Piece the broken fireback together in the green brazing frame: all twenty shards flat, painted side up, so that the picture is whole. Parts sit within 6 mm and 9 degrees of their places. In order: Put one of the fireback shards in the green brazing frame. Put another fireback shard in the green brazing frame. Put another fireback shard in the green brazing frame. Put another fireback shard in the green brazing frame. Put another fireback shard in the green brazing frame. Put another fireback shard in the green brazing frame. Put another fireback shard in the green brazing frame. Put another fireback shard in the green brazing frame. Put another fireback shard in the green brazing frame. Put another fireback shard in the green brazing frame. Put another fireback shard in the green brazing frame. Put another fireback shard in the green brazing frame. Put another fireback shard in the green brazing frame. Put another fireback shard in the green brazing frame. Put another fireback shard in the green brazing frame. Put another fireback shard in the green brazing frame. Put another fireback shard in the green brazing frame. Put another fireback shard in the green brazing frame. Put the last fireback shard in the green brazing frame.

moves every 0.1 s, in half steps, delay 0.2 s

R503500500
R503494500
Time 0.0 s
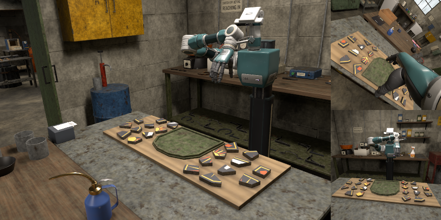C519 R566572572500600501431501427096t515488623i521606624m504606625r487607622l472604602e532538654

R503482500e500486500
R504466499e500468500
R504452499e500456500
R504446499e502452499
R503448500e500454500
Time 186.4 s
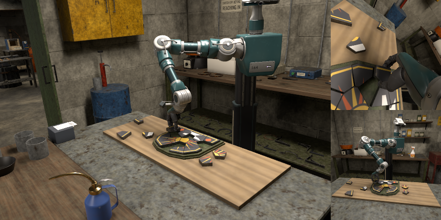C519 R502641596500600501464499593046t516514625i524572625m507578625r490543556l478541551e494536625

R503506500
R501506502
R501508502
R503508500
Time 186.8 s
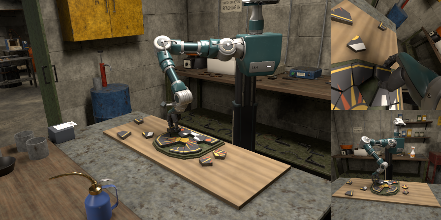C519 R502642597500600501462499593046t516514625i524572625m507578625r490543556l478541551e494536624

R504508502
R504506502
R504504502
R503502500
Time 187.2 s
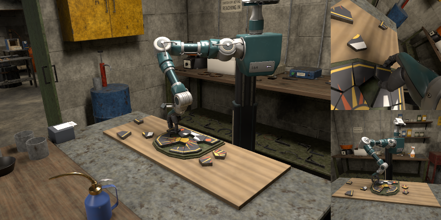C519 R502644597500600501462499593046t516514625i524572625m507578625r490543556l478541551e494538624

hold
hold
hold
R503498500501500502500t501520497i499490498m499489497
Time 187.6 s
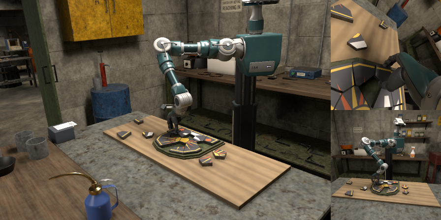C519 R502645597500600501462499593046t516514625i524572625m507578625r490543556l478541551e493538623

Rt499500500i500499500m500499500
Rt500499500i500501500m500501500
Rt500499500i500502500m500501500
Rt500499500i500502500m500502500
Rt500498500i500502500m500502500
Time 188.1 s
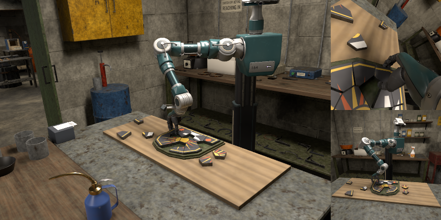C519 R502645597499600501462499593050t516511625i524574626m507580625r490543556l478541551e493539623

Rt500494500i500510500m500508500r500498504l500500502
Rt499496500r500499503l500499503
Rt499498500m499505500r500498507l501498506
Rt499501500m499499500r500500504
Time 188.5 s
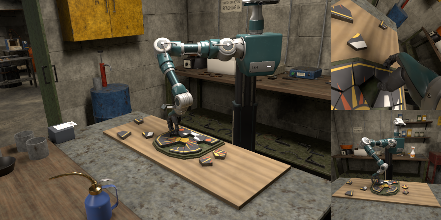C519 R502645597500600501462499593060t516508625i524580626m507585626r490542558l478541552e493539623

R501496502m499497500r500500504l500500503
R501490502t500502500r500500502l500500502
R491476501500502500500r500500502l500500502
R471458501500508500500
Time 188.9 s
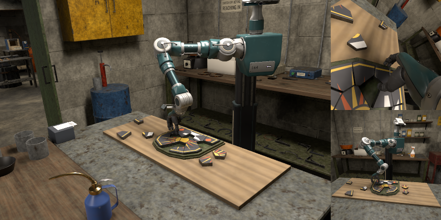C519 R502645597500600501462499593062t515508625i524584626m506586625r490542563l478540557e494539623

R444454501500514500500r500499501e504468534
R416466499500520500500r500499501
R398484499499524498500
R391496499500526500500r500500501
